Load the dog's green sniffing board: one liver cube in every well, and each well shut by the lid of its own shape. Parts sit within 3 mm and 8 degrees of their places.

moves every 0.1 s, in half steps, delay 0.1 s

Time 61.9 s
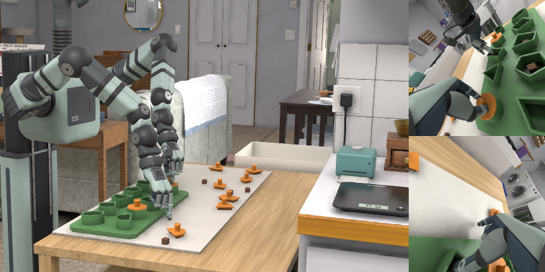C511 R474630656489598514557517420057t513492603i513588604m505536562r492533555e412531676 L477625709498600494451505587003t513472605i514451605m506462553r491464547e466524784

hold
R497502503
R495502504e503516490
R494500507e500516489
R492500507t500501500
R490500508
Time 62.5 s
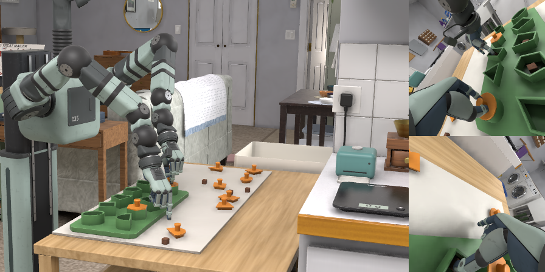C511 R474630657490598514557517420056t513493603i513588604m505536562r492533555e412531675 L477625709498600494451505587003t513472605i514451605m506462553r491464547e465525784

R490500508
R491500510
R493502509
R493502509
R493504509
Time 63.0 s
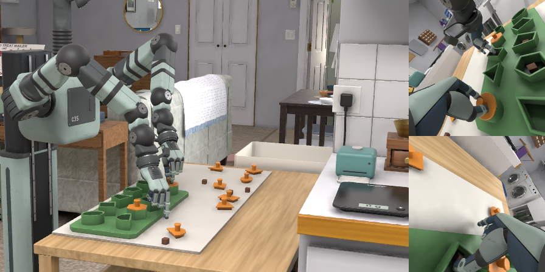C511 R472630658490598514557517420057t514493603i513588604m505536562r492533555e411530675 L477625709498600494451505587003t513472605i514451605m506462553r491464547e465525784

R492504507
R494504507
R496502506
R495502509
R494502507t501501500
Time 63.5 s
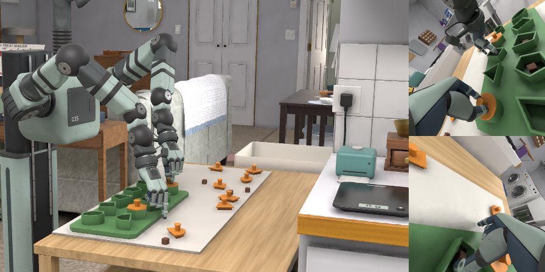C511 R471631659489598514557517420057t514493603i513588604m505536562r492533555e410530675 L477625709498600494451505587003t513472605i514451605m506462553r491464547e465525784

R494502507
R494498507
R494494507
R496490506t499498501
R497486503t499497501
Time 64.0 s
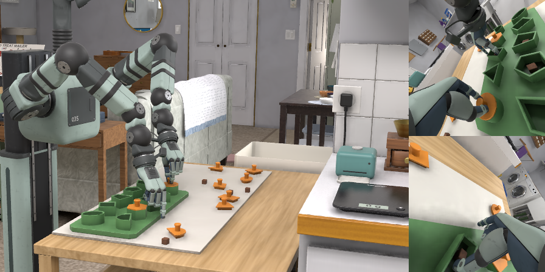C511 R469630661490599514557517420056t514493602i513588604m505536562r492533555e410529675 L477625709498600494451505587003t513472605i514451605m506462553r491464547e465525784

Rt499497501
Rt499498500
hold
hold
R500500500
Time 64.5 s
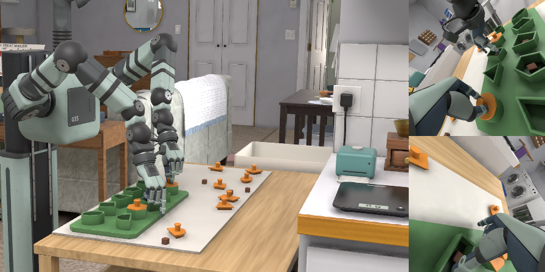C511 R469629660490599514557517420060t513489603i513588604m505536562r492533555e409528675 L477625709498600494451505587003t513472605i514451605m506462553r491464547e465525784

R498502496
R498504496
R499506498 Lt502489496
R501506502
R499506503
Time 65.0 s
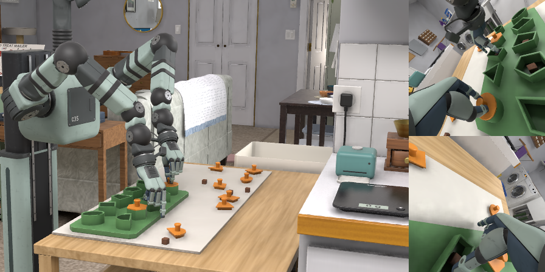C511 R469630659490599514557517420060t513489603i513588604m505536562r492533555e409529675 L477625709498600494451505587003t513472605i514451605m506462553r491464547e465525784

hold
hold
R500500504
hold
R502502504t500502500
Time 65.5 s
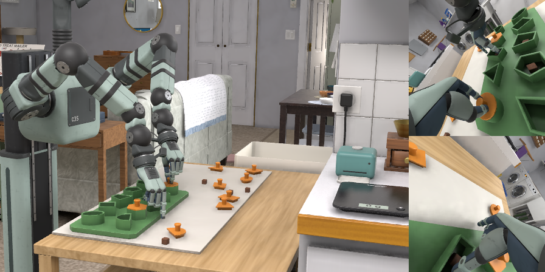C511 R470630659489599514557517420061t513488603i513588604m505536562r492533555e409529675 L477625709498600494451505587003t514472604i514451605m506462553r491464547e465525784

R503502503t500502501
R502500506
R502500506
R502498504
R499496503t502503501
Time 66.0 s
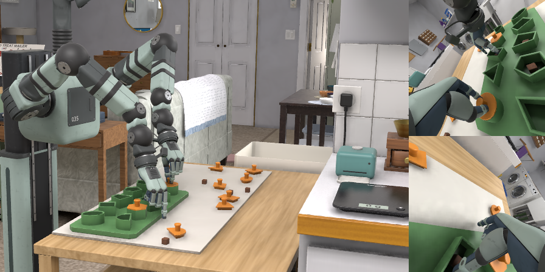C511 R470630659489598514557517420061t511489603i513588604m505536562r492533555e410529675 L477625709498600494451505587003t514472604i514451605m506462553r491464547e465525784

R499492503t503503501
R498490505
R498492505t501500500
Rt500498500
Rt499498499
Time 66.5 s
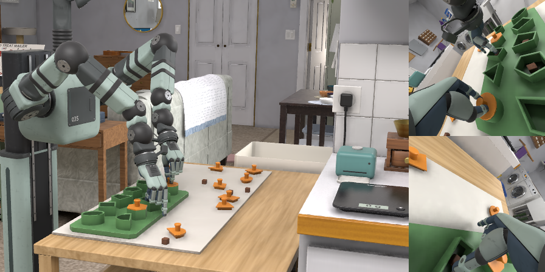C511 R470629660490599514557517420058t514491604i513588604m505536562r492533555e410528676 L477625709498600494451505587003t514472604i514451605m506462553r491464547e465525784

hold
hold
hold
R497496499494500496500
R500494494488500492500
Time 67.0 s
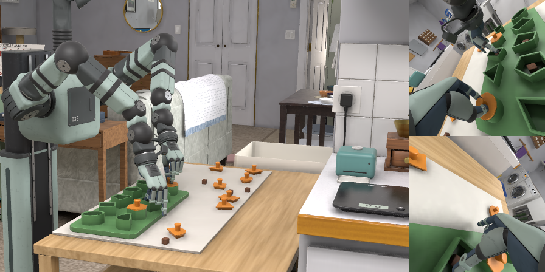C511 R470629659490599513557516420060t513489603i513588604m505536562r492533555e409528676 L477625709498600494451505587003t514472604i514451605m506462553r491464547e465525784

R501494493485500489500
R501496493485500489500
R499502498489500494500
R498506501
R499506503
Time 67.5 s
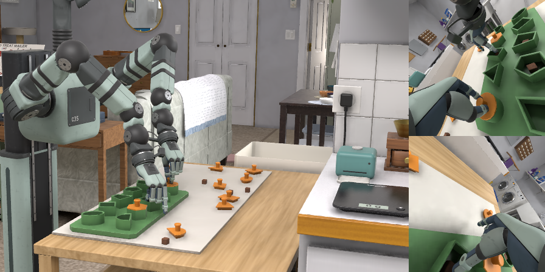C511 R471628657497600502558503419060t513489603i513588604m505536562r492533555e410527677 L477625709498600494451505587003t514472604i514451605m506462553r491464547e465525784

hold
R500502504
R501502508
R502502510
R504500509
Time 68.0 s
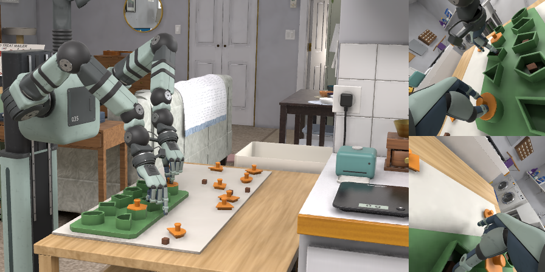C511 R471629657497600502558503419061t512489602i513588604m505536562r492533555e411528677 L477625709498600494451505587003t514472604i514451605m506462553r491464547e465525784

R503500507t502501500
R503500507
hold
R500496504t501499499
R496490506t501498499
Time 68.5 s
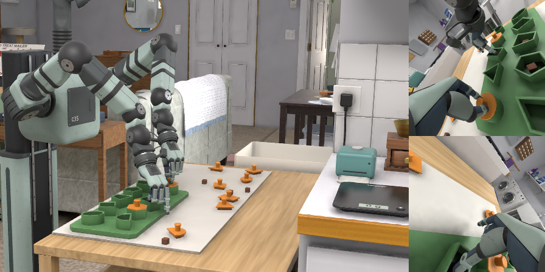C511 R472629658497600502558503419061t512489602i513588604m505536562r492533555e411528678 L477625709498600494451505587003t514472604i514451605m506462553r491464547e465525784

R496486506
R495490504t500500501
R497496503
hold
Rt500501501
R499498503t500504502i500498501 Lt500492498i501509497
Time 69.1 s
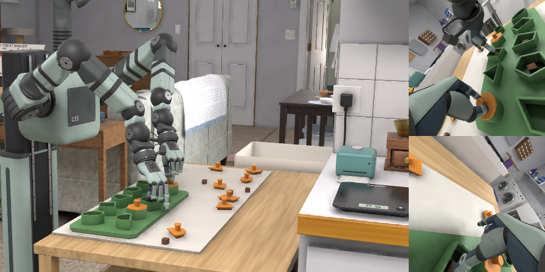C511 R472627659497600502558503419061t513488603i513588604m505536562r492533555e410527678 L477625709498600494451505587003t514472604i514451605m506462553r491464547e465525784

R499492503t500508502i500495501 Lt500497499i500503499
R499484503t500510501i500492501 Lt500501500i500499500
R498476505t500511500i500490500
R498472505t499511500i499490500 L500502504t500501500i500499500
R503470507t499511500i499489500 Li500499500
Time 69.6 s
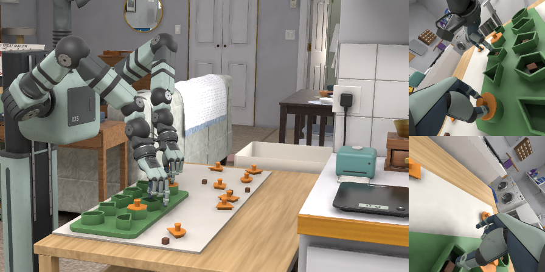C511 R472623659497600502558503419043t513501605i513577605m505536562r492533555e409525679 L477625709498600494451505587006t513474604i514449606m506462553r491464547e465525784

R507470512t500511500i500489500 L500500504t500503500i500497500
R516468519500498500500t500511500i500489500 L499494503t500508500i500492500m500501502r500501502
R527468528500496500500t500499500i500499500 L497484503t499509500i499493500m500502504r500501504
R534474536500494500500t500504499i500495499m500500499r500500499 L499466507t499504500m500502506r500501504
R540482540499492498500t500498500i500498500m500501500r500500501 L503454512m500501506r500501505
